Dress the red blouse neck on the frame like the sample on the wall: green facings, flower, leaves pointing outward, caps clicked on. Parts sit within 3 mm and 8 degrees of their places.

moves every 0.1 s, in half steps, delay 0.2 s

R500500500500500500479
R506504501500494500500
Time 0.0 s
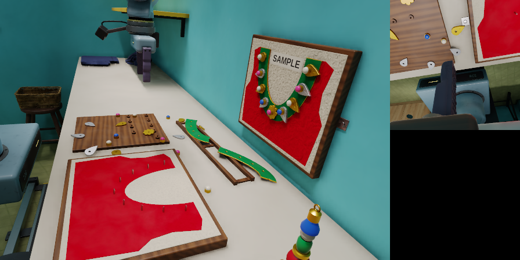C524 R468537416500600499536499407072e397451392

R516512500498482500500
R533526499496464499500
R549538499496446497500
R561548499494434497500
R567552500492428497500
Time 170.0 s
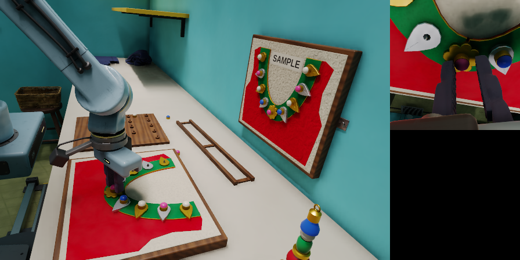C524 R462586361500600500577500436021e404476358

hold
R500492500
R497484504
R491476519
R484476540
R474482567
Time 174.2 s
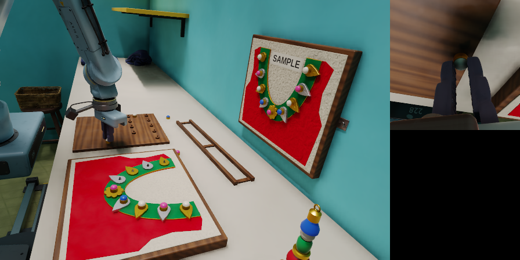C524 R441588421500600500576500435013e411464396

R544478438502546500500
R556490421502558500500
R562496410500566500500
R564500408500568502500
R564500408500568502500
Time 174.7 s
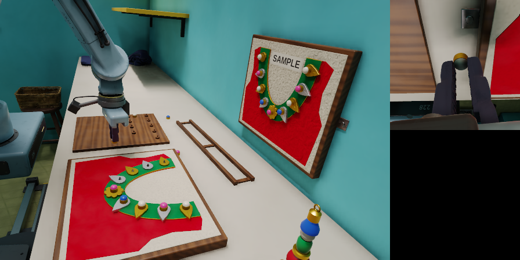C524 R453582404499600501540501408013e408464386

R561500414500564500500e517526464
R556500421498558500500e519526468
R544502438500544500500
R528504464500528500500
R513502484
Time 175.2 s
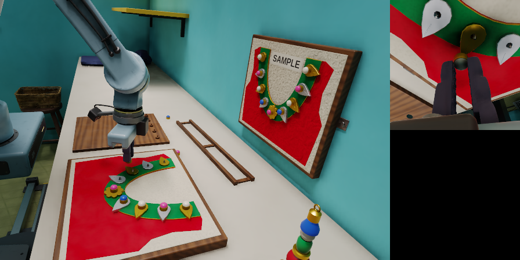C524 R468583382498600501486501401013e413471378

hold
R500500500500500500500
hold
hold
R500504502498500498500
R500508502497500495500
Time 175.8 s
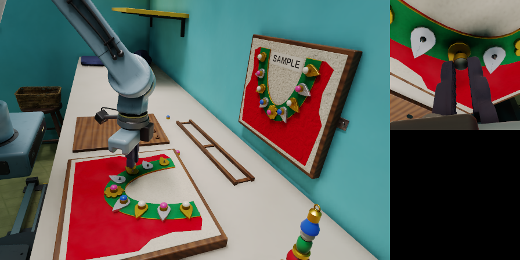C524 R470583380498600501480501402013e414472377

R500512502
R498514500
R498516500
R500518500
R500522500
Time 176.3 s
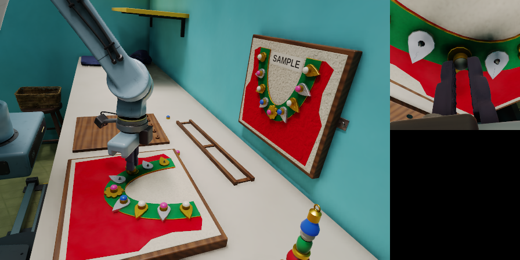C524 R469586380501600499480499402013e415472378

R500526500
hold
hold
R500512500
R498502500
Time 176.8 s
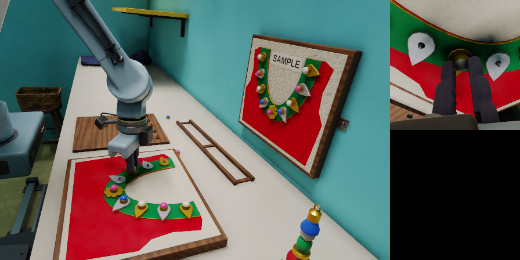C524 R470586381501600499480499402013e415472378

R498500500
hold
hold
R500498500
hold
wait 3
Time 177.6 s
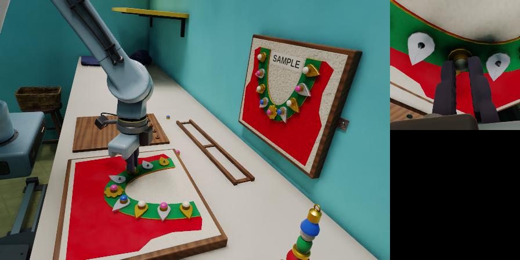C524 R470586381500600499480499402013e415472378

R500496500500500500510
R500496500500500500507
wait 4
R500494500
R499486504
R501476520
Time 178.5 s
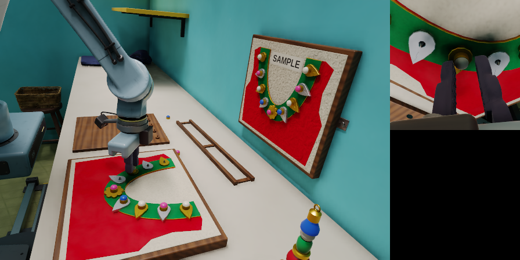C524 R470585381500600499480500402020e414472378

R504474543
R508480572
R510490596
R510500609
R509502615
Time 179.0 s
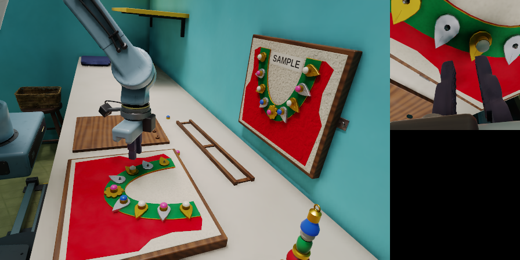C524 R471580392501600499480499402020e415469387

R511502615e522506554
R511500615502500500500
R512502613
R512502613
R511502615
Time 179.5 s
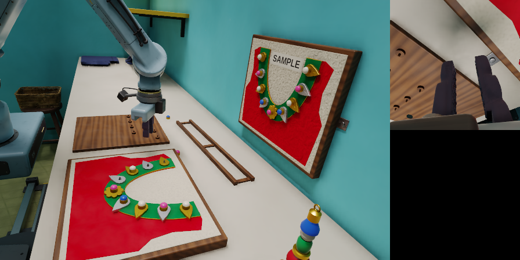C524 R474580423500600500480500402020e421470403

R511502615
R511502615
R512500613
R512500613e522528560
R512502613
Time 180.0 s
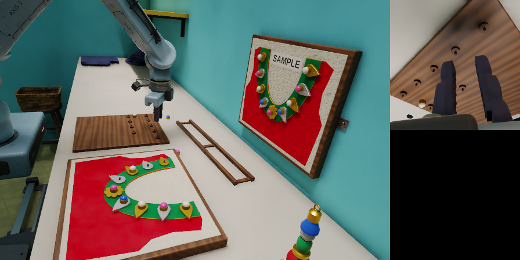C524 R477581454500600499480500402020e426475421

R512504613502500500500
R510504609
R509512590
R507522566
R505526535
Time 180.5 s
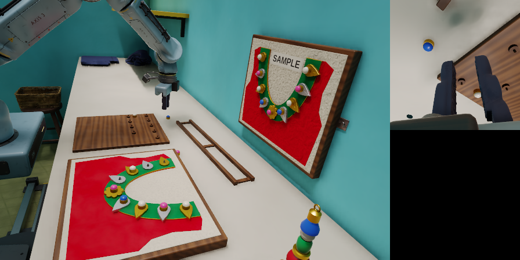C524 R480582484500600500480500402020e431485438

R502522514
R502512502
hold
hold
hold
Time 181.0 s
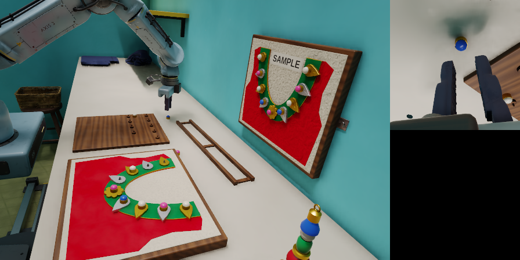C524 R481587491501600500480500402020e433489442

R502512500
R504524501500500502500
R502530500
R500530500
R500526500
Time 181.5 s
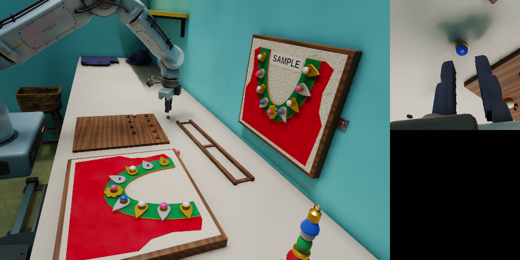C524 R481590491500600500480500402020e434491443

R500520498
hold
hold
R500502500500500500480
hold
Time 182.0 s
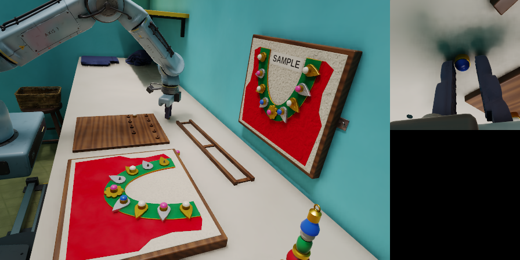C524 R481595491500600500480500402020e435493444

hold
hold
hold
hold
R500494500
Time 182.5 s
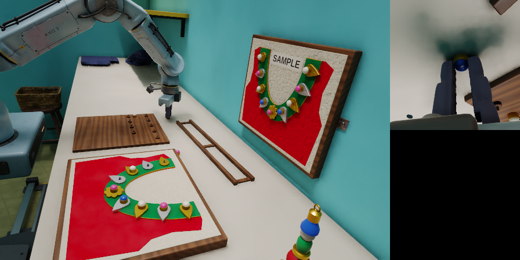C524 R481595491500600500480500402013e435493444

R500484500
R500464500
R500448498e488474484
R498444486
R495450467
R491468440
